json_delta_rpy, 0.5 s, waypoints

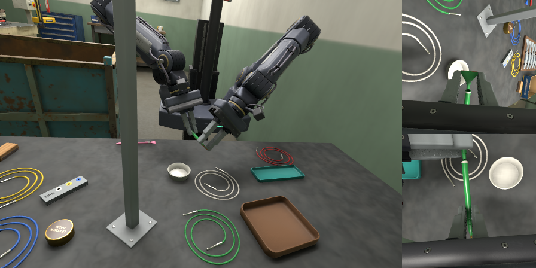R 468 -108 113, 34 36 -87, 25 -93 -28, 8. L 563 -77 125, 34 -63 -70, 6 -73 68, 25. Camera 1070 -187 428, -87 16 -47, 11 99 13

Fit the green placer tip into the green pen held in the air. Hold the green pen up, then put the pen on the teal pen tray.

{"right": {"position": {"x": -0.1, "y": 0.1, "z": 0.1}, "grip": 0.00}, "left": {"position": {"x": -6.0, "y": -2.0, "z": -0.7}, "rotation": {"roll": 0.1, "pitch": -0.4, "yaw": 0.0}, "grip": 0.00}}
